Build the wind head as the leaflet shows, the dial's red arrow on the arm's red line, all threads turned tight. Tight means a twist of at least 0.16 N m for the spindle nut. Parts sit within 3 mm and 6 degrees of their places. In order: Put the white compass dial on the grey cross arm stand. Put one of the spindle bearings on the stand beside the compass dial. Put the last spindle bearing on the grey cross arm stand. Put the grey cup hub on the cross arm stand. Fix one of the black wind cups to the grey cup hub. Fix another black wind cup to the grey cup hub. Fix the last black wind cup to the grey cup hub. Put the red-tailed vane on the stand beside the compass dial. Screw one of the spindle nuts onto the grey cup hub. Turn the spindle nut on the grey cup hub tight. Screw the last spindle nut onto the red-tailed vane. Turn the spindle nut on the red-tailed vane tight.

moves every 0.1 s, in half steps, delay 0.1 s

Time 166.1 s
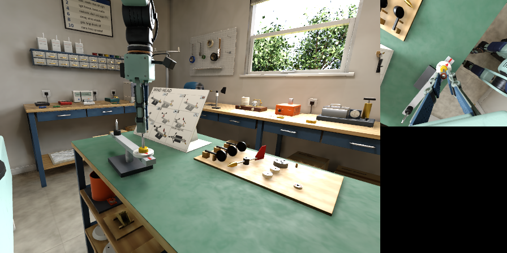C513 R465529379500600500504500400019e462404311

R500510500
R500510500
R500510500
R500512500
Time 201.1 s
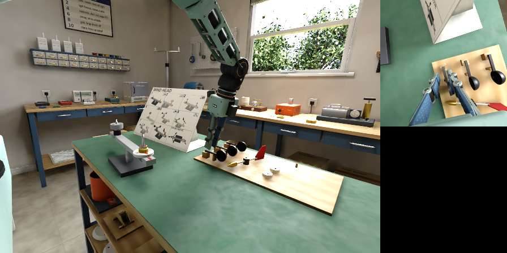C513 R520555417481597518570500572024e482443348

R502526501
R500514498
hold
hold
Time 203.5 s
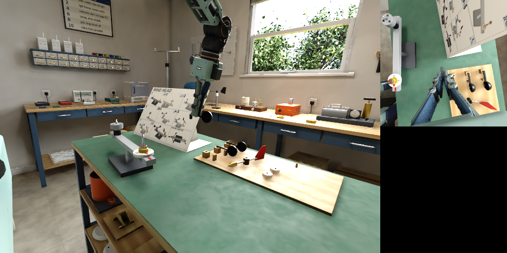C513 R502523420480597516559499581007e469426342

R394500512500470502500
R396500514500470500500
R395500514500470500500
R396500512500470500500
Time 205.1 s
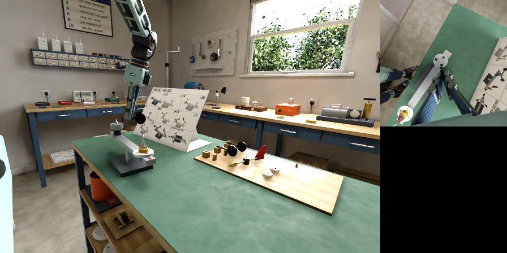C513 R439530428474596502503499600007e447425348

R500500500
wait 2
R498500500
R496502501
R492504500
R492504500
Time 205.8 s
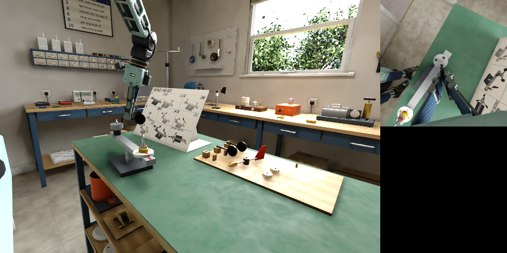C513 R438530428474596502503499600007e447425348

R492502502
R492502502
R494504501
R498508499
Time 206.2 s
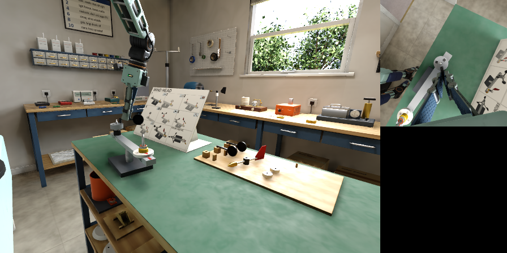C513 R436531428474596502503499600007e446425348

R500510500
R500510500
R500510500
R500510500
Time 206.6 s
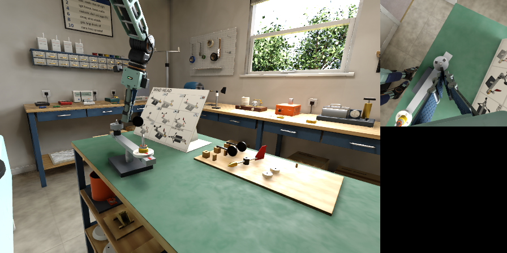C513 R436533428474596502503499600007e446426349

R500510500
R502510500
R502510500
R500508500
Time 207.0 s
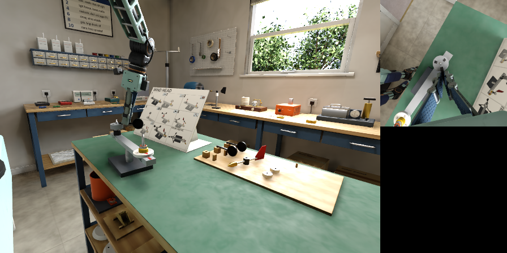C513 R436535428474596502503499600007e446426350

R500512500
R500500500500500500500
R500500500500500498500
hold
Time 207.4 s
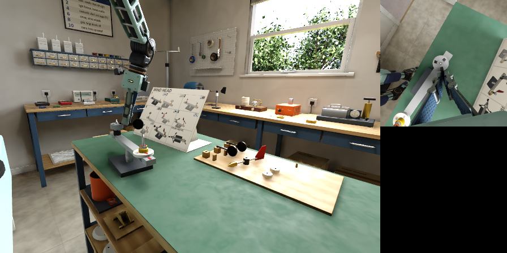C513 R436535428473596502503498600007e446426350

hold
hold
hold
R500502500500500500515
hold
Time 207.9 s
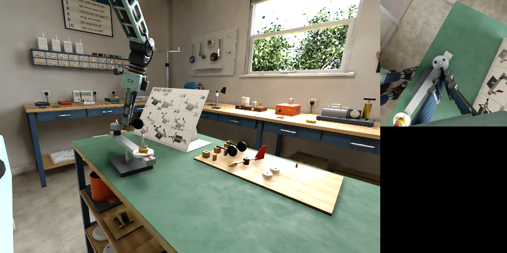C513 R436535428474596502503498600009e446426350

hold
hold
R500498500
R500484500
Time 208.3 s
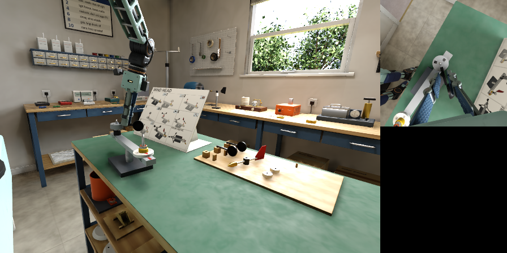C513 R436535428474596502503498600022e446426350

R502462501
R521452501500506498500
R549456501498512500503
R579470504498516500500
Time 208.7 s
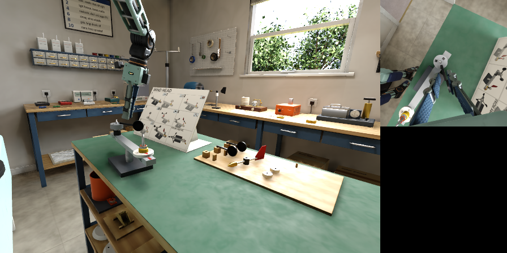C513 R441526428474597503508499600022e447423347

R599488503500522500500
R608500504500526500500
R610502503500526500500
R610502505500526500500
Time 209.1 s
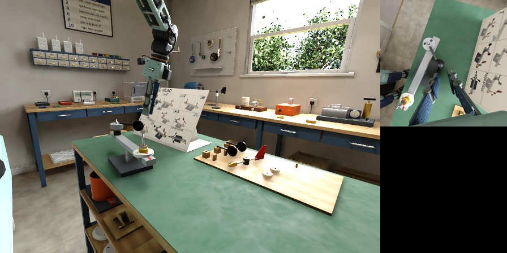C513 R461525428475597507523499597025e453424346

R612502503500526500500
R610500503500526500500
R610500503500526500500
R608500504500526500500
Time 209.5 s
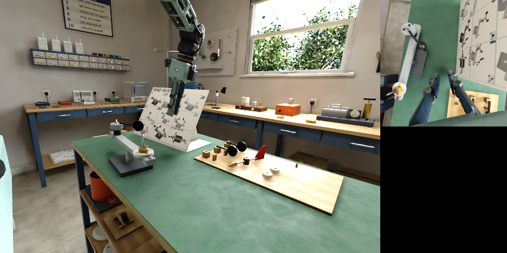C513 R488525429476596512544500590025e465430348

R608502504500526498500
R610506503500526498500
R610512505500526500500
R606526504500526500500
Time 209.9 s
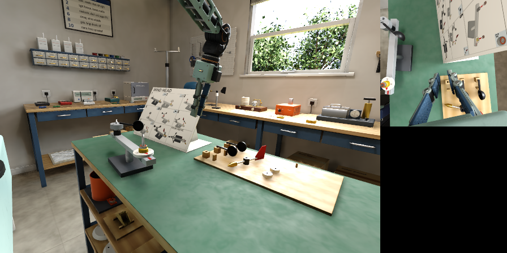C513 R511526430479597515560500580025e476440350

R599540503500524500500
R583560503502516500500
R568578503
R544582502501502498500
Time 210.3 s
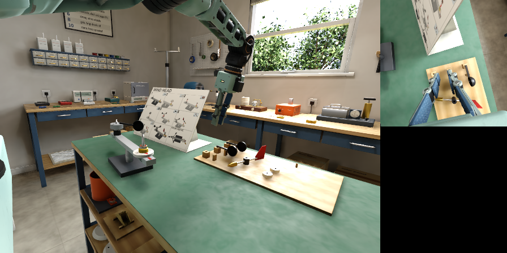C513 R530538431480596518569501572025e488458352

R523576503
R509558502
R502538501
R500520500
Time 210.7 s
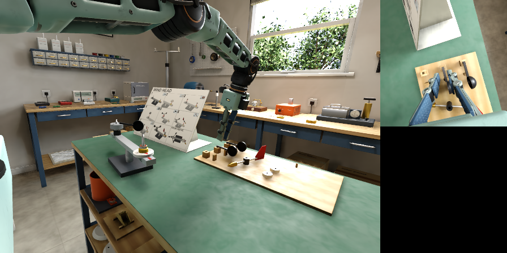C513 R533550431481597518570500572025e490466353

R498510500
hold
R500502500
hold
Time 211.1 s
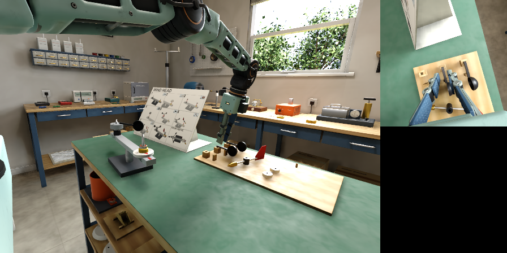C513 R533553431482597518570500572025e490467353

hold
R502516500
R502532500
R502536500
R500526500
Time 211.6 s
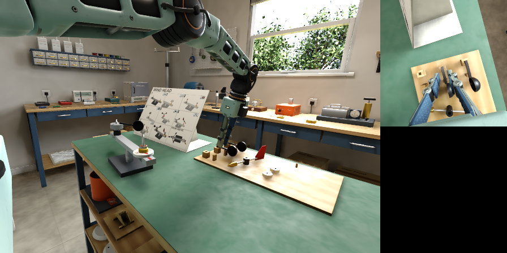C513 R534558431481597518570500572025e491470353

R500514500
hold
hold
R500500500500500500475
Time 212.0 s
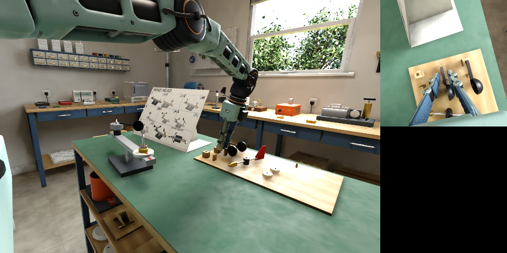C513 R534560431482597518570500572025e491471353

R500500500
hold
hold
hold
